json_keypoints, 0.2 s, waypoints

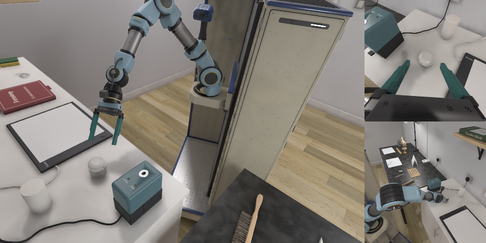R 715 -420 118, 71 7 -70, 5 -100 -5, 80. Camera 1217 -33 671, -78 -16 -60, -26 96 9
{"arm": {"points": [629.5, -428.8, 201.3, 712.7, -370.2, 120.3, 717.9, -470.0, 115.3]}}

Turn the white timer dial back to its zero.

{"arm": {"points": [663.6, -420.6, 213.7, 735.7, -370.5, 117.9, 725.1, -469.6, 110.2]}}
